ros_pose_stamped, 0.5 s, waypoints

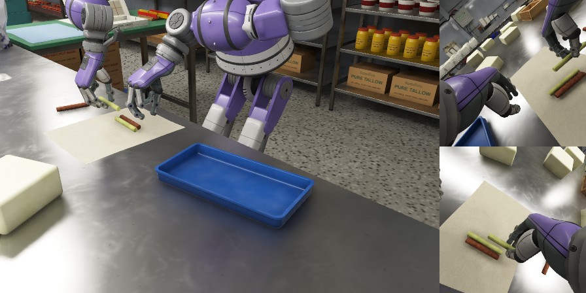R 440 -48 65, -42 3 -91, 91 -5 -42, 9, tips 15 34 124, 24 58 125, 7 58 125, -10 43 56. L 435 141 89, 1 0 -100, -98 21 -1, 18, tips 15 -30 124, 24 -63 126, 6 -63 125, -10 -40 66. Base. Camera 944 931 466, -62 -64 -46, -72 69 0
right_pose: {position: {x: 0.4400, y: -0.0481, z: 0.0653}, orientation: {x: -0.708, y: -0.673, z: 0.144, w: 0.158}}
right_gripper: {position: 0.0090}
right_thumb: {thumb_x: 0.0154, thumb_y: 0.0338, thumb_z: 0.1238}
right_index: {index_x: 0.0239, index_y: 0.0577, index_z: 0.1253}
right_middle: {middle_x: 0.0069, middle_y: 0.0579, middle_z: 0.1250}
right_ring: {ring_x: -0.0102, ring_y: 0.0429, ring_z: 0.0559}
left_pose: {position: {x: 0.4348, y: 0.1413, z: 0.0886}, orientation: {x: -0.627, y: 0.779, z: -0.005, w: 0.003}}
left_gripper: {position: 0.0185}
left_thumb: {thumb_x: 0.0151, thumb_y: -0.0298, thumb_z: 0.1244}
left_index: {index_x: 0.0240, index_y: -0.0634, index_z: 0.1256}
left_middle: {middle_x: 0.0060, middle_y: -0.0632, middle_z: 0.1252}
left_ring: {ring_x: -0.0099, ring_y: -0.0400, ring_z: 0.0656}
base: {forward: 0.0000, left: 0.0000, turn_left: 0.000}

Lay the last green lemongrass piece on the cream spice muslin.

right_pose: {position: {x: 0.4379, y: 0.0011, z: 0.0253}, orientation: {x: -0.717, y: -0.654, z: 0.163, w: 0.179}}
right_gripper: {position: 0.0000}
right_thumb: {thumb_x: 0.0169, thumb_y: 0.0438, thumb_z: 0.1208}
right_index: {index_x: 0.0226, index_y: 0.0521, index_z: 0.1235}
right_middle: {middle_x: 0.0063, middle_y: 0.0538, middle_z: 0.1236}
right_ring: {ring_x: -0.0102, ring_y: 0.0426, ring_z: 0.0562}
left_pose: {position: {x: 0.4347, y: 0.1414, z: 0.0883}, orientation: {x: -0.627, y: 0.779, z: -0.005, w: 0.003}}
left_gripper: {position: 0.0183}
left_thumb: {thumb_x: 0.0150, thumb_y: -0.0300, thumb_z: 0.1244}
left_index: {index_x: 0.0240, index_y: -0.0630, index_z: 0.1255}
left_middle: {middle_x: 0.0059, middle_y: -0.0631, middle_z: 0.1252}
left_ring: {ring_x: -0.0100, ring_y: -0.0406, ring_z: 0.0651}
